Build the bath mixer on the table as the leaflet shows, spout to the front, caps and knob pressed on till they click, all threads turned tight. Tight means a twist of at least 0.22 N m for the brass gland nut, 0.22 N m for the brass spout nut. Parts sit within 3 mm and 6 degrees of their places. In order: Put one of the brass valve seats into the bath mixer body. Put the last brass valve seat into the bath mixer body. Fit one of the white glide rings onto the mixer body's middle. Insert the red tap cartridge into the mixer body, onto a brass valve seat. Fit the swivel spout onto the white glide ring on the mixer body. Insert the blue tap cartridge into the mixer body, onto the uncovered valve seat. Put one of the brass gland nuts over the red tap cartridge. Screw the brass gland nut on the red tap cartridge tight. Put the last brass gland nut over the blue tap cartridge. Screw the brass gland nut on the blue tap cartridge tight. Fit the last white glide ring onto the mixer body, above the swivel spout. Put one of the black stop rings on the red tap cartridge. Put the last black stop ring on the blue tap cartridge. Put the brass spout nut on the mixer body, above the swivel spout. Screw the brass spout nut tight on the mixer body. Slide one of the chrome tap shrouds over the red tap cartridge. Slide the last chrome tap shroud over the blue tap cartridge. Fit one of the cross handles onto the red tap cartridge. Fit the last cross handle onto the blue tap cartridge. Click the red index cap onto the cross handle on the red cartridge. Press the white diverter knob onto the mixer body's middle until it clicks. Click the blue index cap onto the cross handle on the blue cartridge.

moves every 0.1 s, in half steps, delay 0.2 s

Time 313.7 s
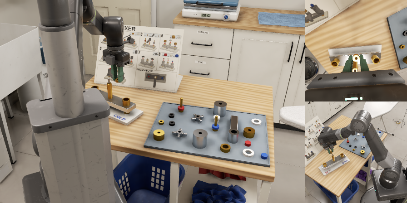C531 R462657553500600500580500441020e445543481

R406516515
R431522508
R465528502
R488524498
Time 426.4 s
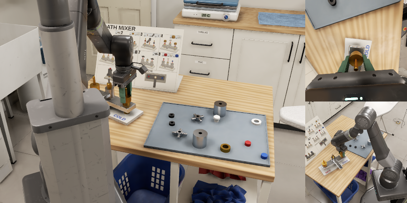C531 R475669530500600500449500414039e450539476

R500500497500590500500
R500500497500568500500
R500500497500538500500
hold
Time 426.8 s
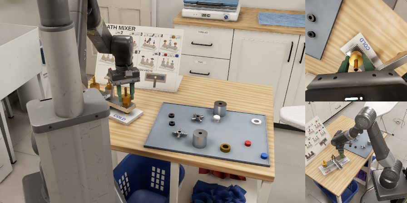C531 R475669531500600500404500472039e450539476

R500500497500502500500
hold
R500500497500500500510
R500498497500498500509
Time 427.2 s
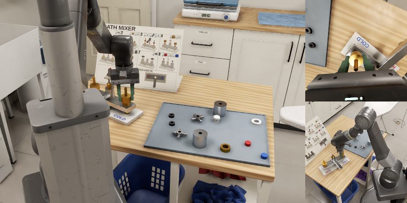C531 R475669531500600500401500489039e450540476

R500498497500496500500
R500496497500486500500
R500496497500472500500
R500498497500440500500
R500500497500408500500
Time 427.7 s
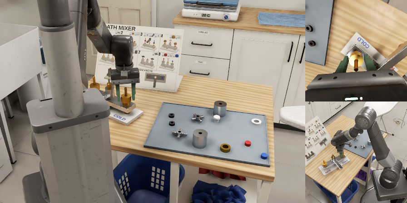C531 R475669530500600500402500481048e450539475

R498498499500392500500
R498498499500390500500
R498498499500390500500
R500498497500390500500
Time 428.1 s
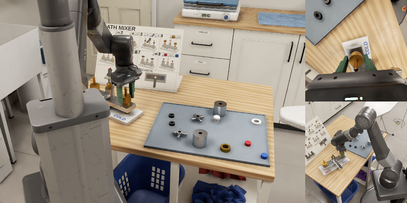C531 R475669530500600500436500424048e450539475

R500498497500390500500
R498498499500390500500
R498500499500390500500
R497500497500390500500
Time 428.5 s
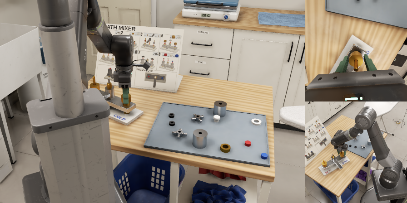C531 R475669530500600500513500401048e450539475

R498498496500390500500
R500498497500388500500
R500498497500388500500
R498498499500390500500
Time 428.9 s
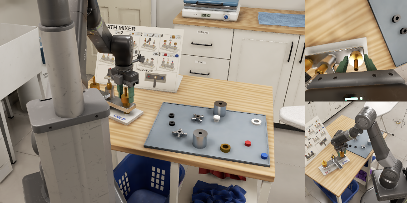C531 R475669530500600500582500443048e450539475

R498498499500390500500
R498498499500390500500
R500498497500390500500
R500498497501390498500
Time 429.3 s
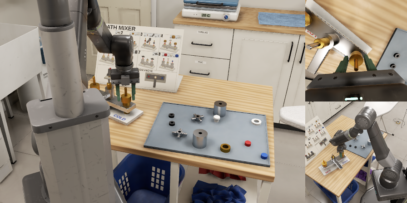C531 R475669530500600500598500522048e450539476

R500500497501390498500
R498500499500390500500
R498498499500390500500
R500498497500390500500
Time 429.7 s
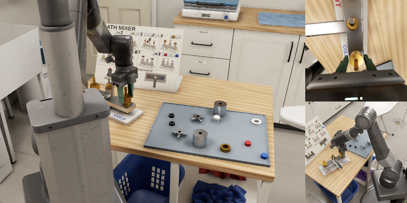C531 R475669530500600500550500587048e450539475

R500498497500390500500
R500498497500390500500
R498498499500390500500
R498498499500392500500
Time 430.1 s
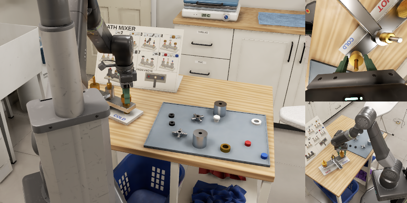C531 R475669530500600500469500595048e450539476

R498500499500408500500
R500498497500430500500
R500498497500460500500
hold
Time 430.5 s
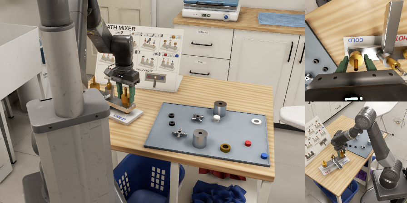C531 R475669530500600500413500550048e450540476

hold
hold
R497498497502502501486
R497498497502504501500
R500498497500514500500
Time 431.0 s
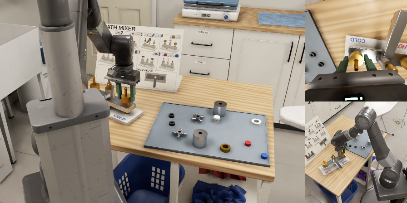C531 R475669530500600500408500540048e450540476

R500498497500532500500
R500498497501564498500
R500500497500594500500
R500500497500606500493
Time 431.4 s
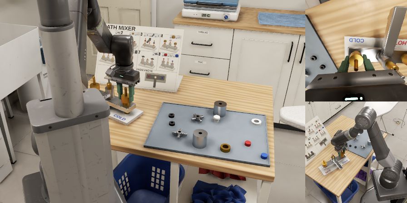C531 R475669530499600500414499551040e450539475

R500500497500610500504
R500500497500610500500
R500500497500610500500
R500500497500610500500
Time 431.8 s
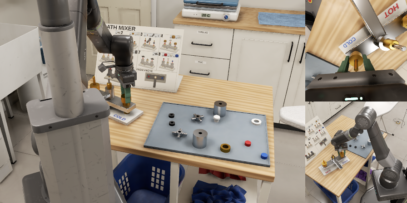C531 R475669530500600501472499596040e450539475

R500500497500610500500
R500500497500610500500
R500500497500610500500
R500500497500610500500
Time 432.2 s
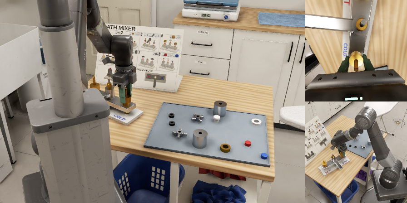C531 R475669531500600501552499585040e450539475

R500500497500610500500
R500500497500610500500
R500500497502610501500
R498500496502610501500
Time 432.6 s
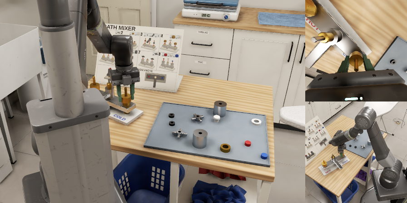C531 R475669531500600500598499520040e450539476

R498500496500610500500
R498500496499610502500
R498500496502610501500
R498500496502610501500
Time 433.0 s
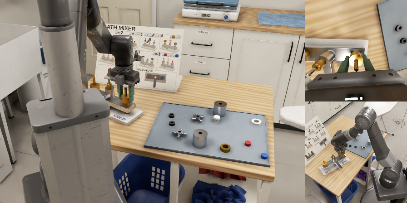C531 R475669531501600500581500441040e450539476

R498498496502610501500
R498498496502610501500
R498498496500610500500
R498498499500610500500
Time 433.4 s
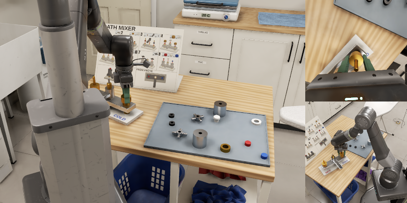C531 R475669530500600500511500401040e450540476

R498498499500610500500
R498498499500610500500
R498498499500608500500
R498498499500592500500
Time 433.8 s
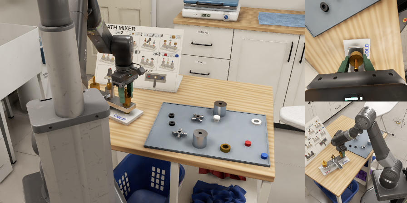C531 R475669530500600500435500424040e450540476

R498498499501570498500
R498498499501540498500
hold
hold
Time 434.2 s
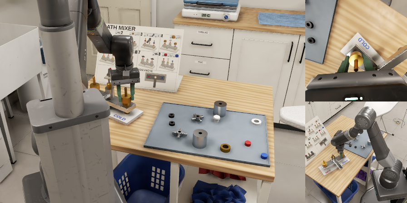C531 R475669530500600500402500482040e450540476

hold
R498498499500500500510
R498498499500496500508
R498498499501486498500
R500498497501472498500
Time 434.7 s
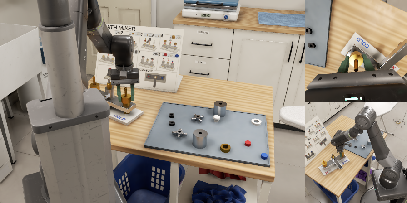C531 R475669530500600500401500488040e450540476

R500500497500440500500
R500500497500408500500
R500498497500392500500
R500498497500390500500
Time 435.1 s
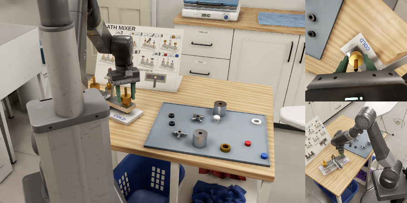C531 R475669530500600500410500456048e450540476

R498498499500390500500
R498498499500390500500
R498498496500390500500
R500500497500390500500
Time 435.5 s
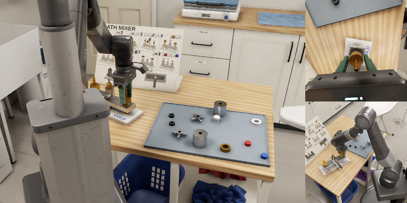C531 R475669530500600500472500404048e450540476

R500500497500390500500
R498498499500390500500
R498498499500390500500
R498498499500390500500
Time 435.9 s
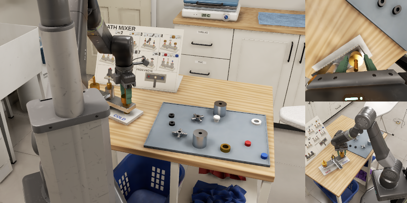C531 R475669530500600500552500415048e450540476

R500498497500390500500
R500498497500390500500
R500498497501390498500
R498498499501390498500
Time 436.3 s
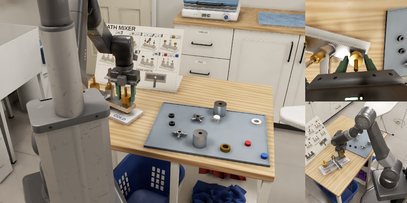C531 R475669530500600500598500481048e450540476

R497498497500390500500
R498500496500390500500
R500500497500390500500
R500498497500388500500
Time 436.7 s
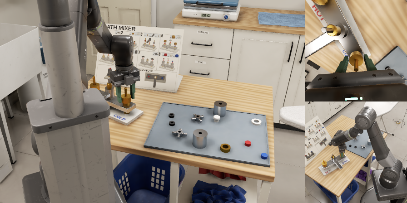C531 R475669530500600500581500559048e450540476

R498498499501388498500
R498498499501390498500
R498498499500390500500
R500498497500390500500
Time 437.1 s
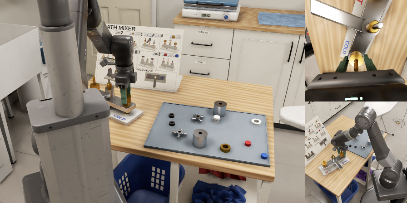C531 R475669530500600500510500600048e450540476

R500498497500390500500
R500498497500394500500
R498500499500408500500
R498500499501428498500
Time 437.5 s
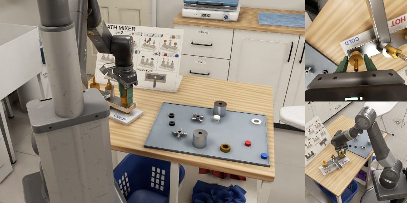C531 R475669530500600500434500575048e450540476

R498498499501460498500
hold
hold
hold
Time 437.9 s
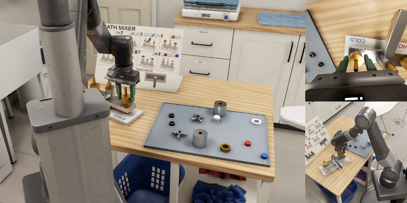C531 R475669530501600500408500540048e450540476

R500498497500502500486
R500498497500504500500
R500498497502514501500
R500498497502532501500
R500498497500564500500
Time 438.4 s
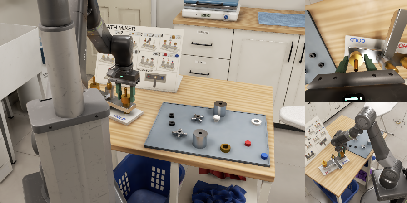C531 R475669530500600500409500542048e450540476

R500498497500594500500
R500498497500606500500
R500498497500610500494
R500498497500610500500
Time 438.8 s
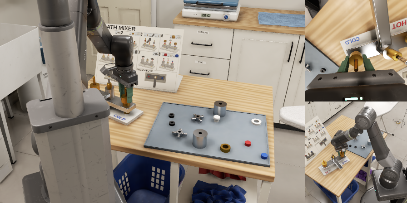C531 R475669530500600500444500583040e450539476

R500498497500610500500
R500498497500610500500
R500498497500610500500
R500498497500610500500
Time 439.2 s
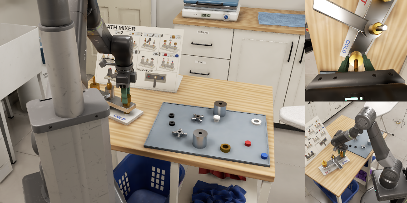C531 R475669530500600500523500597040e450540476

R500498497502610501500
R500498497502610501500
R500498497500610500500
R500498497499610502500
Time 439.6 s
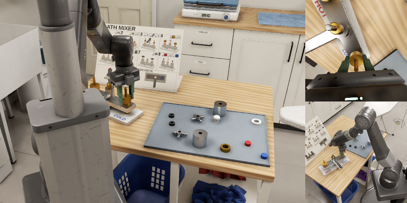C531 R475669530500600501587500549040e450540476

R500498497500610500500
R500498497500610500500
R500498497500610500500
R500498497500610500500
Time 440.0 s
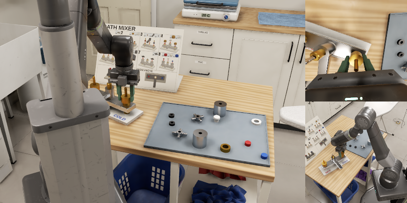C531 R475669530500600500595500469040e450540476

R500498497500610500500
R500498497500608500500
R500498497500608500500
R500498497500610500500
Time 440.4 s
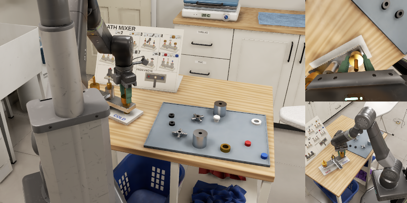C531 R475669530500600500541500409040e450540476

R500498497500610500500
R500498497500610500500
R500498497500610500500
R500498497500610500500
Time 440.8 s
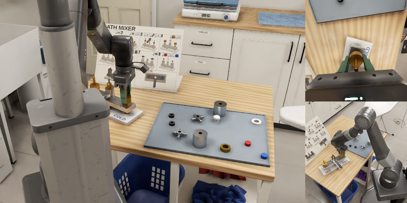C531 R475669530500600500461500408040e450540476

R500498497500608500500
R500498497500592500500
R500498497500570500500
R500498497500540500500
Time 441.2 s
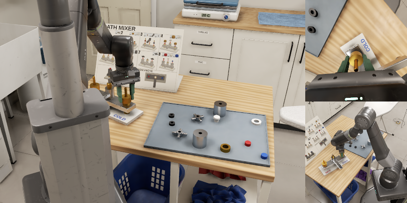C531 R475669530500600500407500464040e450540476

hold
hold
hold
R500498497500498500510
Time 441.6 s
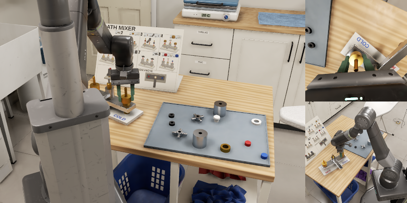C531 R475669530500600500401500488040e450540476

R500498497500496500508
R500498497500488500500
R500498497500472500500
R500498497500438500500
R500498497500408500500
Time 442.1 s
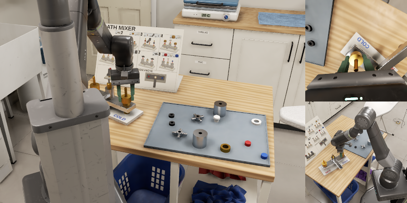C531 R475669530500600500402500481045e450540476

R498500499500394500500
R498500499500390500500
R498498499502390501500
R500498497502390501500
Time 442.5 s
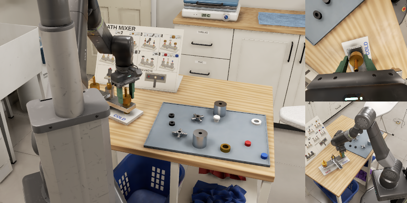C531 R475669530500600500436500423048e450540476

R500498497501390498500
R500498497501390498500
R497498497500390500500
R498498499500390500500
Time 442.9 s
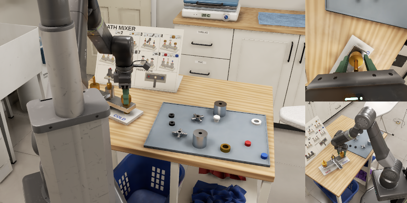C531 R475669530500600500513500401048e450540476

R498498499500388500500
R500498497500388500500
R500500497500390500500
R500500497500390500500
